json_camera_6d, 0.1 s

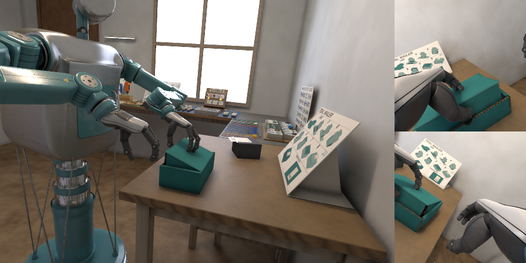R -150 65 616, 17 93 33, 95 -6 -31, 52, tips 15 13 124, 21 81 125, 4 80 125. L -57 60 791, -1 98 -17, -96 4 28, 53, tips 15 -15 124, 21 -77 125, 4 -89 125. Base. Camera 1152, 8 -97 -23
{"right": {"position": [-0.150, 0.065, 0.616], "rotation": [0.264, -0.367, 0.892, 0.950, -0.060, -0.306], "gripper": 0.052, "thumb": [0.015, 0.013, 0.124], "index": [0.021, 0.081, 0.125], "middle": [0.004, 0.080, 0.125]}, "left": {"position": [-0.057, 0.060, 0.791], "rotation": [-0.281, -0.172, -0.944, -0.960, 0.035, 0.279], "gripper": 0.053, "thumb": [0.015, -0.015, 0.124], "index": [0.021, -0.077, 0.125], "middle": [0.004, -0.089, 0.125]}, "base": [0.000, 0.000, 0.000]}

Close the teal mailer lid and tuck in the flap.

{"right": {"position": [-0.150, 0.066, 0.616], "rotation": [0.264, -0.367, 0.892, 0.950, -0.060, -0.306], "gripper": 0.052, "thumb": [0.014, 0.014, 0.124], "index": [0.022, 0.080, 0.125], "middle": [0.004, 0.080, 0.125]}, "left": {"position": [-0.066, 0.071, 0.793], "rotation": [-0.235, -0.043, -0.971, -0.961, -0.136, 0.239], "gripper": 0.043, "thumb": [0.016, -0.021, 0.123], "index": [0.020, -0.075, 0.124], "middle": [0.004, -0.083, 0.125]}, "base": [0.000, 0.000, 0.000]}
